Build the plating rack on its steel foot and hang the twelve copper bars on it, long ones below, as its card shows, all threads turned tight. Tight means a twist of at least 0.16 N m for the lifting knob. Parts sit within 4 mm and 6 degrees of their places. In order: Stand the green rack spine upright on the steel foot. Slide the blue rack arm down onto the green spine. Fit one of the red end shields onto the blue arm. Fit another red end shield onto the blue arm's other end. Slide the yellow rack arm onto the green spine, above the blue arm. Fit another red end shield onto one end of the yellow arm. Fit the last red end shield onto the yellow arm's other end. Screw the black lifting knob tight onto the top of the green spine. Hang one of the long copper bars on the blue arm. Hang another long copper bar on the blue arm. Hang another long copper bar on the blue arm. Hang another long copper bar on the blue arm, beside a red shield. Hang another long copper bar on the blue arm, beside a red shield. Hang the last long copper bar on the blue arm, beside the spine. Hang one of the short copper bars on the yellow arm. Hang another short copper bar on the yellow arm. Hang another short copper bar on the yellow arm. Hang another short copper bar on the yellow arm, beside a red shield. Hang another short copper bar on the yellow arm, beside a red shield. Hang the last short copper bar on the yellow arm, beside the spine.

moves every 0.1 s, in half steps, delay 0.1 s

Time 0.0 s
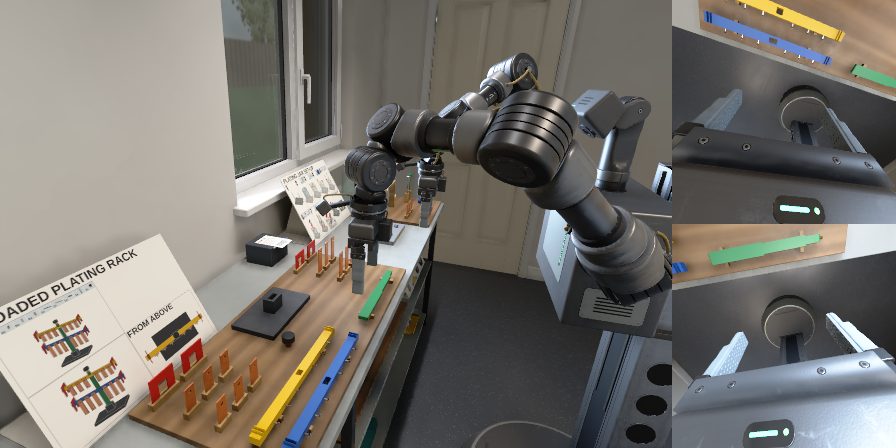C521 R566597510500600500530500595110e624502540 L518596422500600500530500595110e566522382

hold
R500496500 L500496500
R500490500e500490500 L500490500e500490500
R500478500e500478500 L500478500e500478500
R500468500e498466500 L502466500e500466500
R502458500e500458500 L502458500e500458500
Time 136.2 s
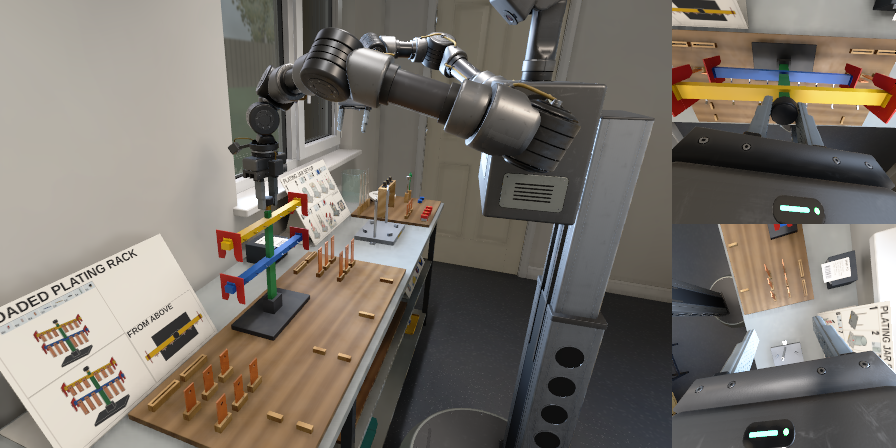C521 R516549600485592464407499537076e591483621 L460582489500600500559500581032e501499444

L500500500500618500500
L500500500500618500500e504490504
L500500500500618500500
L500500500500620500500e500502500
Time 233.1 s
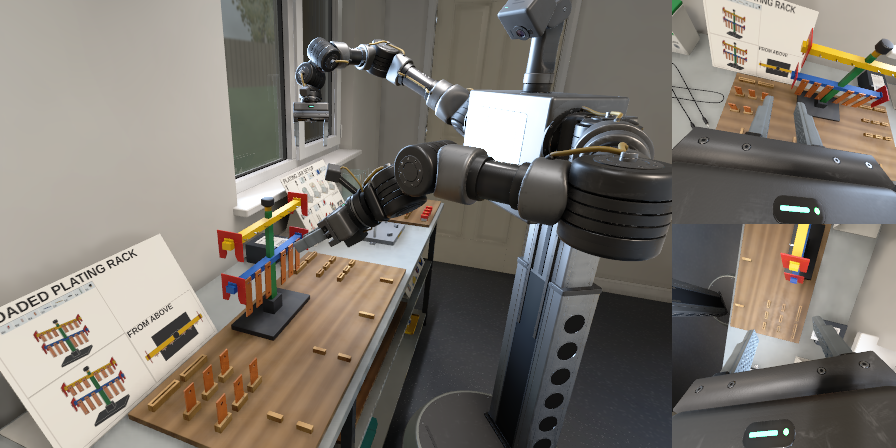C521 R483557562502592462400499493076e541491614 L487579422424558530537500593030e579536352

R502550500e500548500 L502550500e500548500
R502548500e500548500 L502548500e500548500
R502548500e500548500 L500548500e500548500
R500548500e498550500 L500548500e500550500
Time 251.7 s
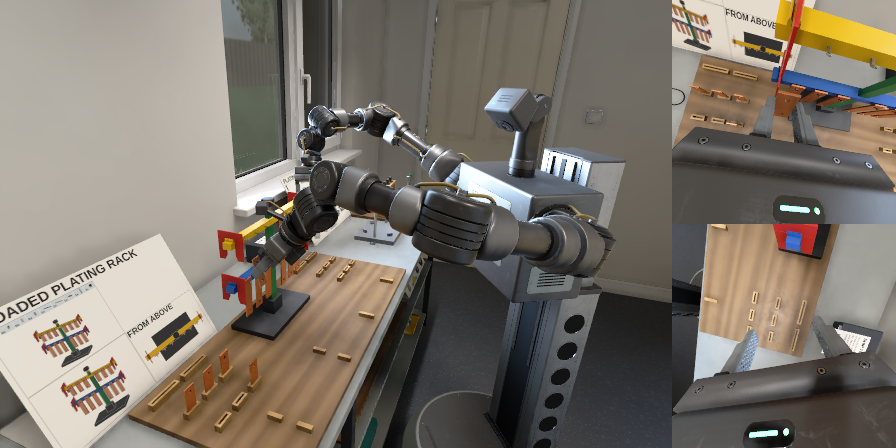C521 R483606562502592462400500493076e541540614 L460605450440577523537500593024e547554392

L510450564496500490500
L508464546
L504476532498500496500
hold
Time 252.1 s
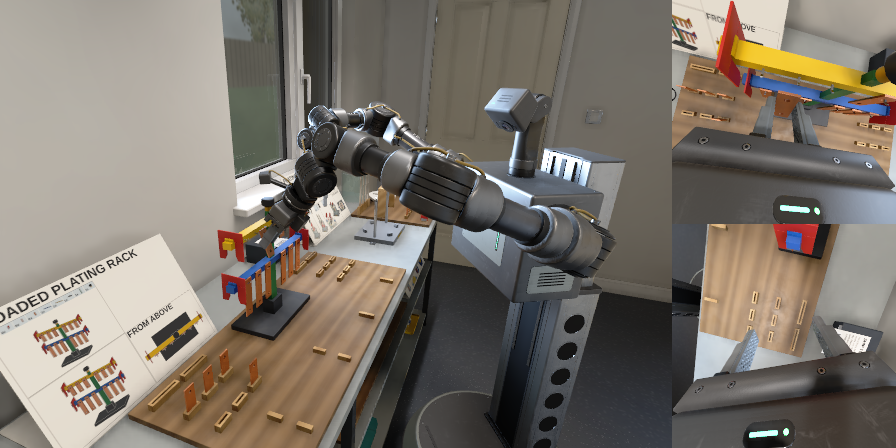C521 R483605562502592462400500493076e541540614 L462595463446581521537500593024e544545407

L502496504
L502500498
hold
hold
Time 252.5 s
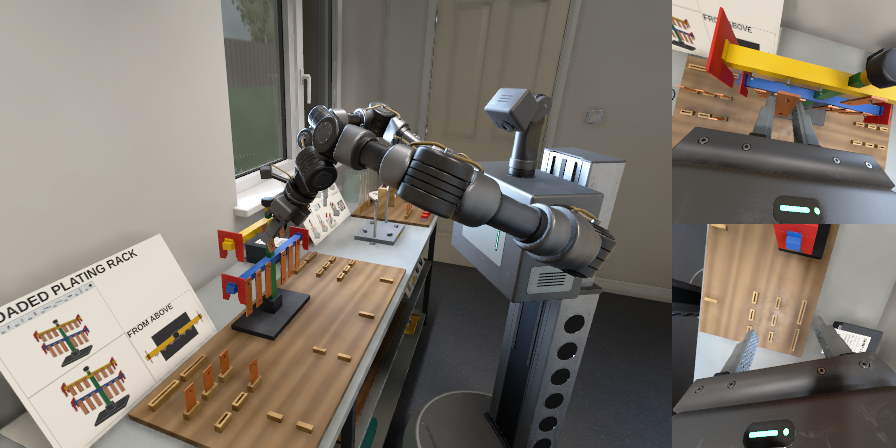C521 R483605562502592462400500493076e541540614 L463593465446582521537500593024e544544409

hold
hold
L500500500
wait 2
L492504504500498500500
L482510506
L478512506500498500500
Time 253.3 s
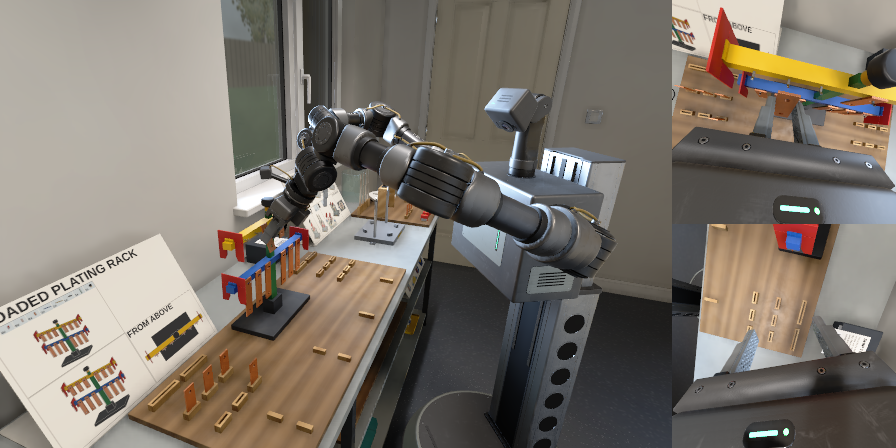C521 R484605562502592462400499493076e541540614 L462593465446582521536500593024e544544410

L482512506
L486508506502498504500
L490506504504500510500
L488504504508500520500
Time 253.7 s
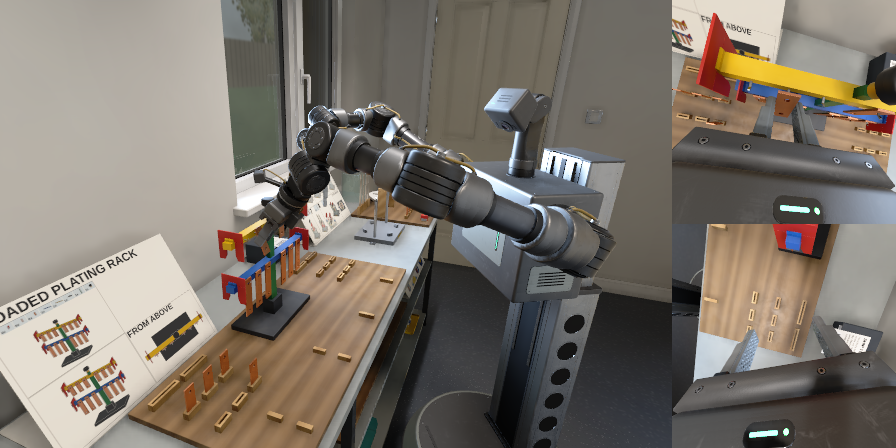C521 R483606562502592462400500493076e541540614 L458596467445581520535500594024e542546413

L488506502510500526500
L490504504512500528500
L494502504510500526500
L494500504508500520500e506516468
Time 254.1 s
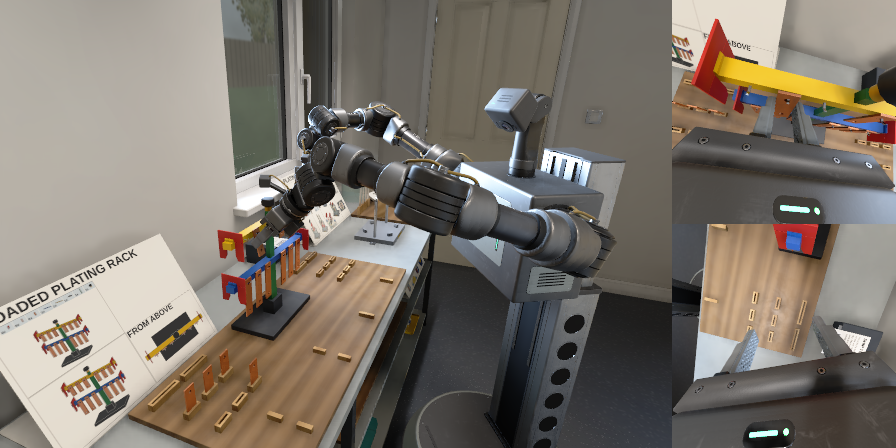C521 R483605562502592462400500493076e541540614 L456597467434571525535500594024e542551405

L496500502504500512500
L498498500502500506500
L500500500
hold
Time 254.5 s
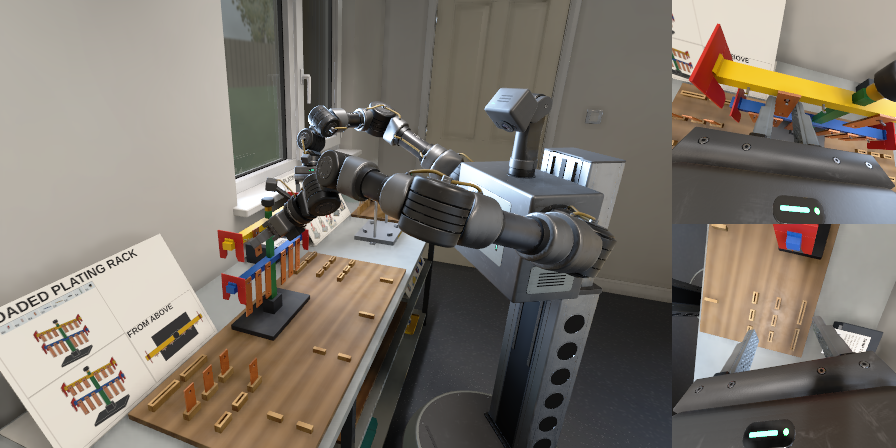C521 R483605562502592462400500493076e541540614 L455597468427563527535500594024e543553400

hold
hold
L502500500500500500510
L502498500500500500507
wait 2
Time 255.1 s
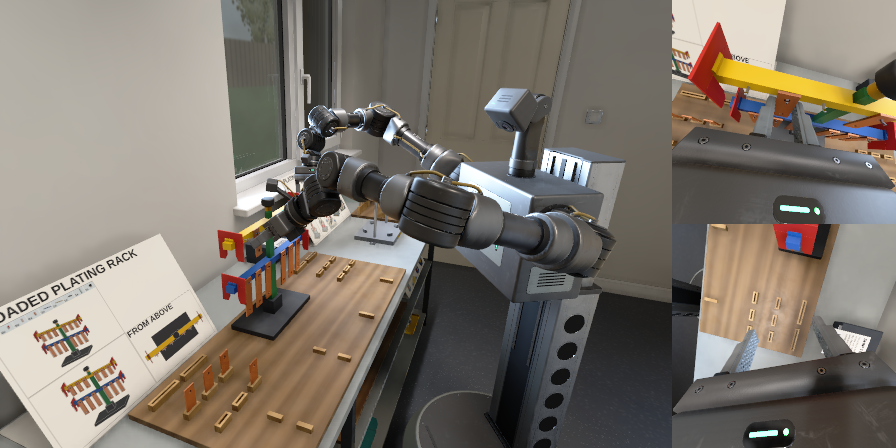C521 R483605562502592462400500493076e541540614 L455597468427563527535500594025e543553400

hold
hold
hold
hold
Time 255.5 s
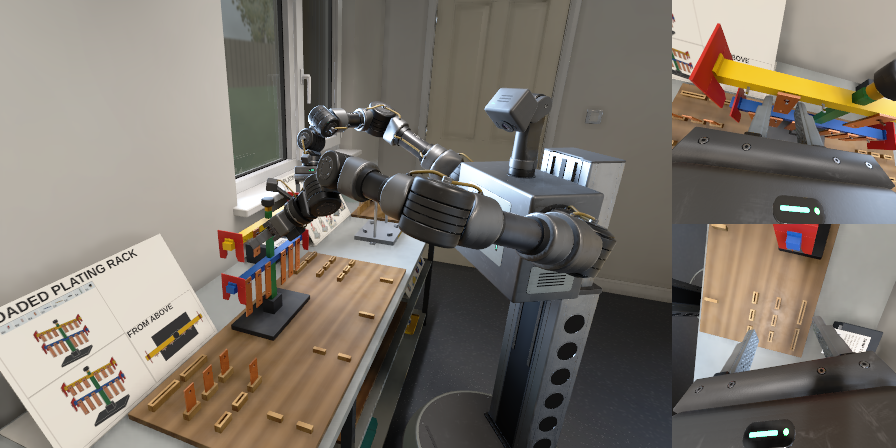C521 R483605562502592462400500493076e541540614 L455597468427563527535500594031e543553400

L512490494
L524486486
L530502466
L530532446502502502500
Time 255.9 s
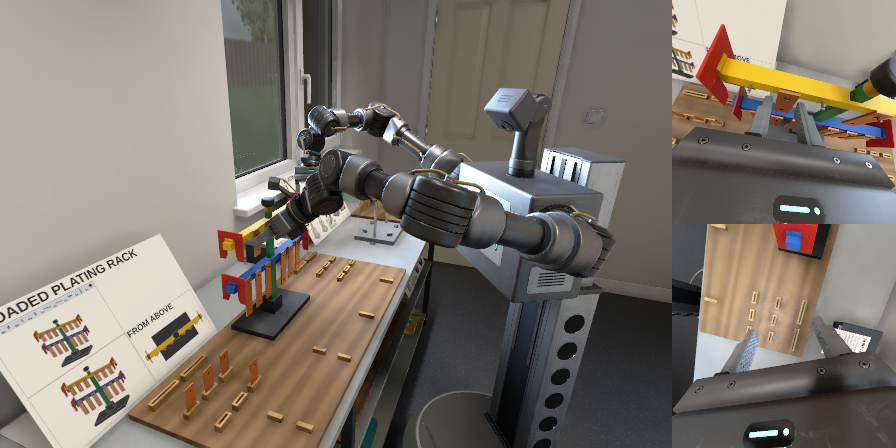C521 R483606562502592462400500493076e541540614 L457596467427563527535500594031e544552398

L521562428
L513578422
L511586422e527558430
L511586424500502502500e531558432
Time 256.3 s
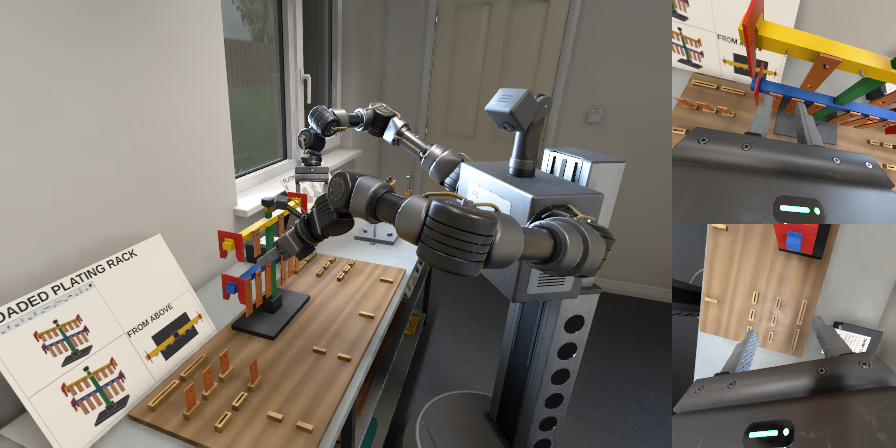C521 R483605562502592462400500493076e541540614 L462605454427562528535500594031e549560385

L513584424500502504500e537562432
L513584422e542560436
L513584420502500502500e542560442
L513580420502500504500e546560444
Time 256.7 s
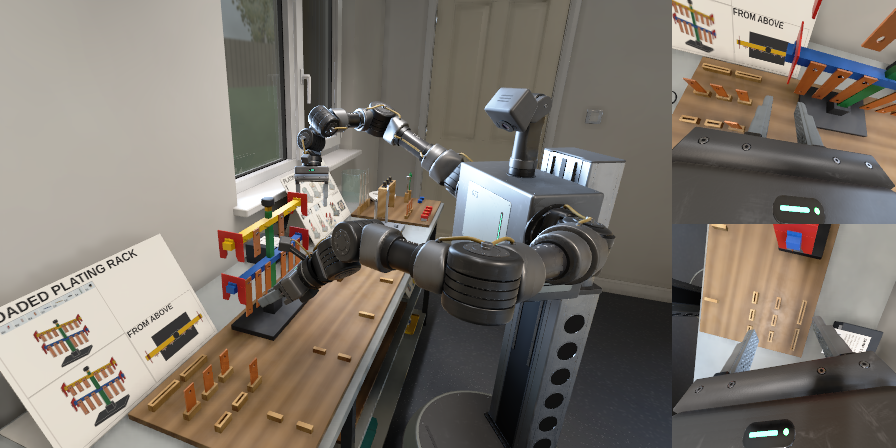C521 R484605562502592462400500493076e541540614 L464622440426561529536500593031e556572372

L517576422502502504500e550558446
L517570426502502504500e548550452
L516560436e542540462
L514550448502500504500e534530474
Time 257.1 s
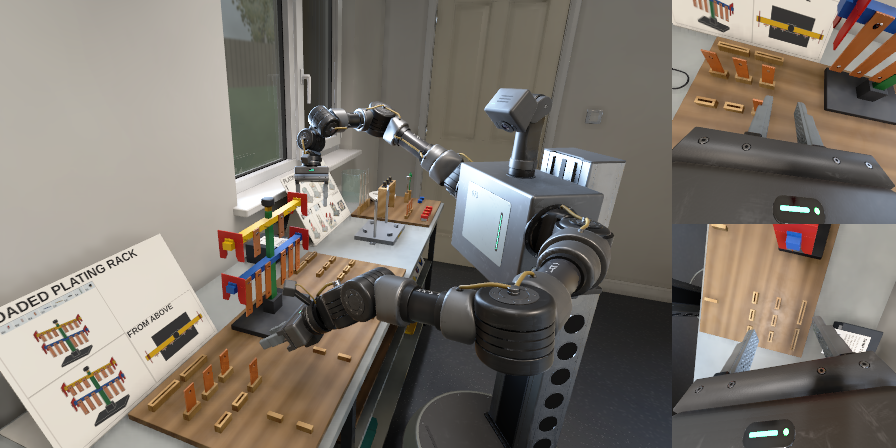C521 R483605562502592462400500493076e541540614 L467637424425559530537500593031e565582362

L508532464e526522480
L506522474
L504512486
hold
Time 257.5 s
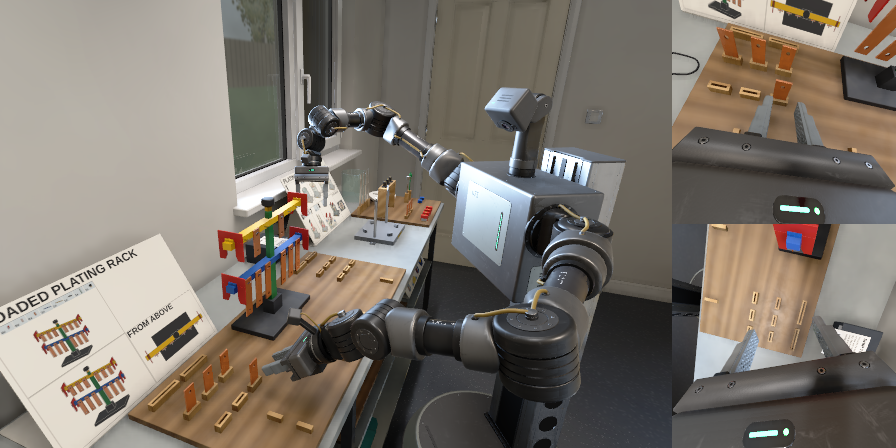C521 R484605562502592462400500493076e541540614 L469645416424557530537500593031e570588358

hold
hold
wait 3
L486510506500500500509
L472520510
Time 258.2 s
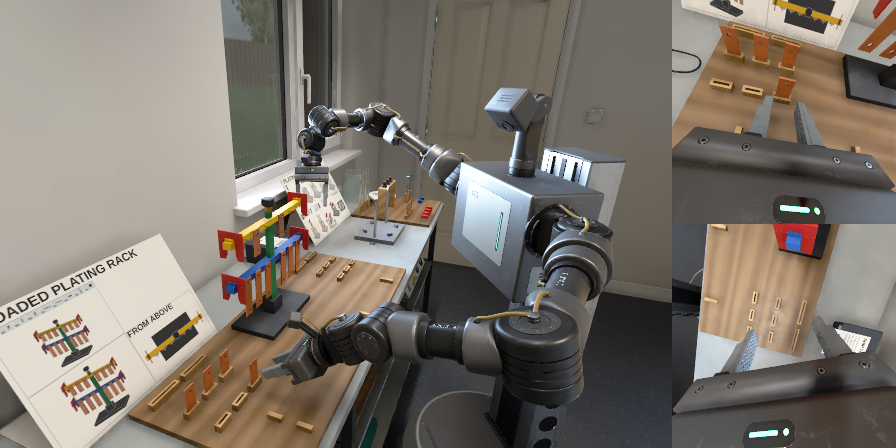C521 R483605562502592462400499493076e541540614 L469645415424557530537500593031e571588357

L460532516
L456534518
L462530516
L472520512
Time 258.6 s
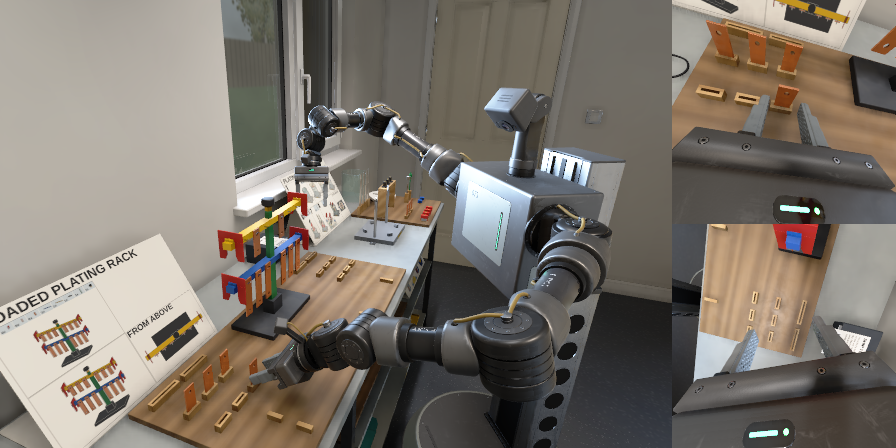C521 R483605562502592462400500493076e541540614 L462651418424557531537500593040e565591362

L486510506
hold
hold
hold
L500500500500500500460
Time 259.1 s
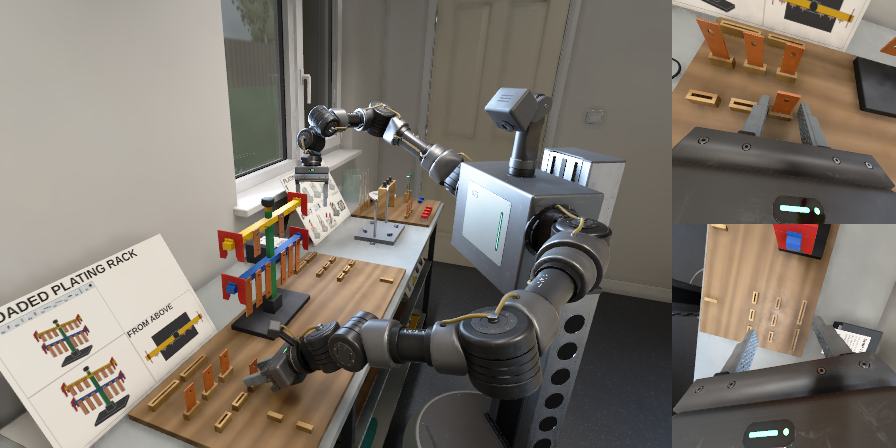C521 R483605562502592462400499493076e541540614 L459653420424557530537500593040e562594365

hold
hold
hold
hold
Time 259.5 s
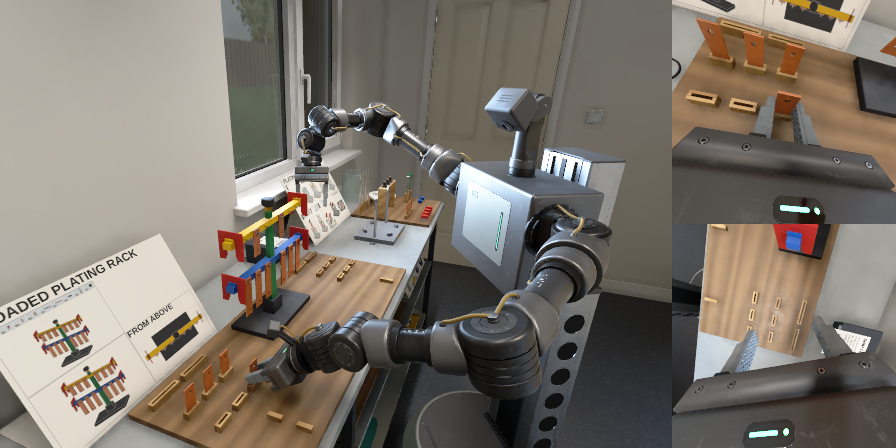C521 R483605562502592462400500493076e541540614 L459653420424557530537500593024e562594365

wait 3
L502480500
L502458502
L506428518500500498500e498452496
L512414540498500496500e488438506
L521416570496500494500e474434522
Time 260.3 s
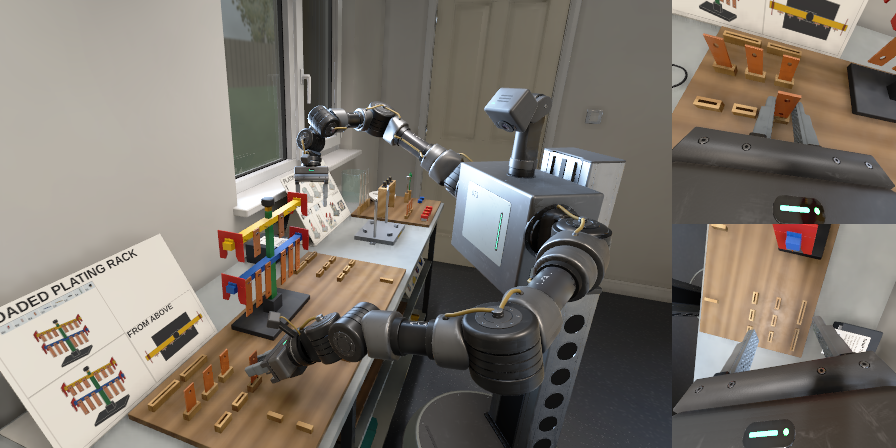C521 R483605562502592462400500493076e541540614 L459647420424558530537499593024e562589364

L527432592496500490500
L531446604496500488500
L529444608496500488500
L529444608494500488500
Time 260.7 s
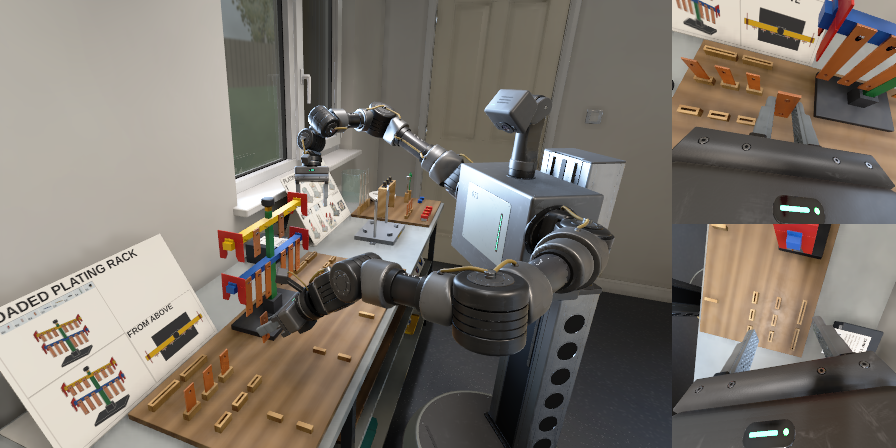C521 R483605562502592462400500493076e541540614 L464632437427562529537499593024e556578370

L529442608494500488500e451434582
L527442608494500488500e455430590
L525442608496500488500e461428596
L525442606496498488500
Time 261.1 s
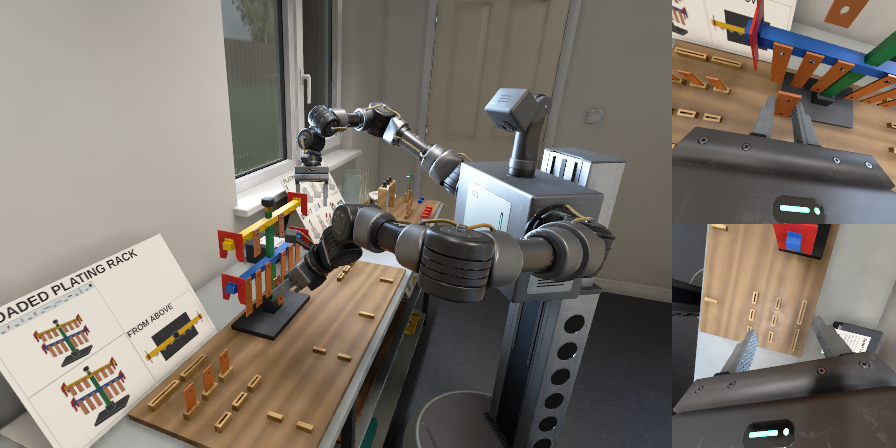C521 R483605562502592462400499493076e541540614 L470621458432569527537500593024e547566385

L523438606496498488500
L521438606494500488500
L521438606494500488500
L519438602496500488500e497440614
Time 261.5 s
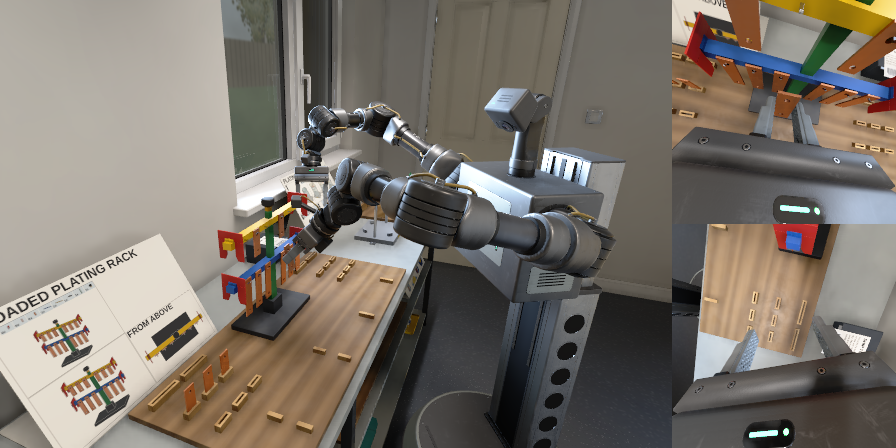C521 R483605562502592462400500493076e541540614 L474610478438575524536500593024e541553406

L517440598496500490500
L515446584496500492500
L513456570496500492500
L506468548
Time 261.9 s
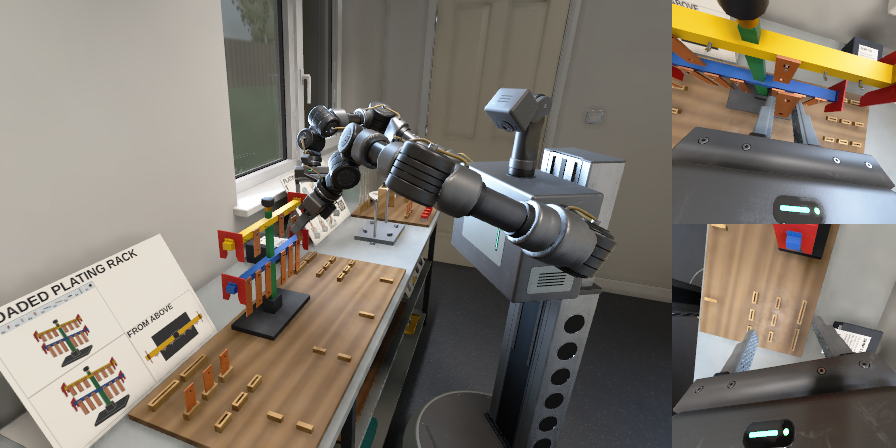C521 R483605562502592462400500493076e541540614 L477598497444580522536500593024e541543427

L504480532500500496500
L502490514
hold
L500498500
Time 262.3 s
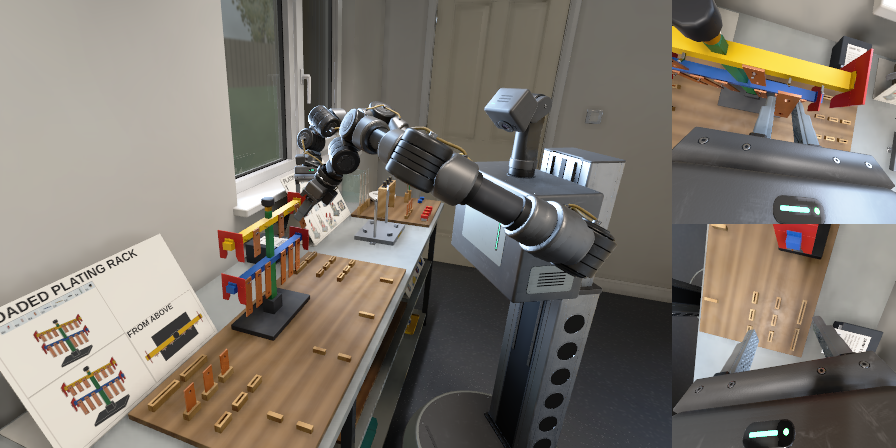C521 R483605562502592462400500493076e541540614 L478594505446582521536500593024e542540436

hold
hold
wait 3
L490504502498498500500
L482508506
